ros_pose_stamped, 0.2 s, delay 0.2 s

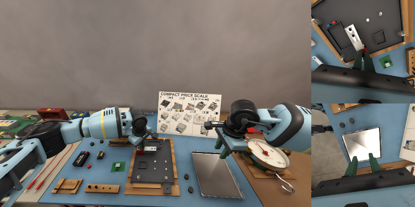R 388 -265 185, 0 1 -100, 100 1 0, 33. L 469 91 81, 0 0 -100, -81 59 0, 9. Base. Camera 117 3 601, 84 3 -55, 3 -100 0
right_pose: {position: {x: 0.3881, y: -0.2649, z: 0.1851}, orientation: {x: -0.703, y: -0.711, z: -0.004, w: 0.001}}
right_gripper: {position: 0.0333}
left_pose: {position: {x: 0.4688, y: 0.0912, z: 0.0807}, orientation: {x: 0.452, y: -0.892, z: 0.001, w: 0.003}}
left_gripper: {position: 0.0086}
base: {forward: 0.0000, left: 0.0000, turn_left: 0.000}

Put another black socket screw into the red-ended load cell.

right_pose: {position: {x: 0.3885, y: -0.2649, z: 0.1850}, orientation: {x: -0.703, y: -0.711, z: -0.004, w: 0.001}}
right_gripper: {position: 0.0328}
left_pose: {position: {x: 0.4697, y: 0.0908, z: 0.0819}, orientation: {x: 0.538, y: -0.843, z: 0.001, w: 0.003}}
left_gripper: {position: 0.0236}
